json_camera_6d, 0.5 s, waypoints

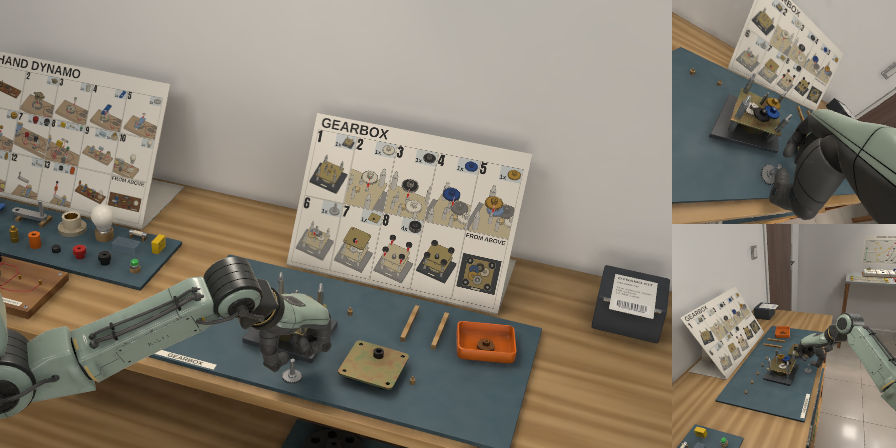R -68 220 1594, 1 82 57, 72 -41 56, 10, tips 22 36 129, 24 77 131, 8 52 90, -13 49 80. Camera 1944, 4 -85 -53
{"arm": {"position": [-0.068, 0.220, 1.594], "rotation": [-0.694, -0.406, 0.595, 0.720, -0.406, 0.563], "gripper": 0.010, "thumb": [0.022, 0.036, 0.129], "index": [0.024, 0.077, 0.131], "middle": [0.008, 0.052, 0.090], "ring": [-0.013, 0.049, 0.080]}}

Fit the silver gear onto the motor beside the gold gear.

{"arm": {"position": [-0.069, 0.236, 1.605], "rotation": [-0.696, -0.404, 0.594, 0.718, -0.408, 0.564], "gripper": 0.004, "thumb": [0.023, 0.041, 0.127], "index": [0.024, 0.072, 0.129], "middle": [0.008, 0.052, 0.087], "ring": [-0.013, 0.048, 0.077]}}
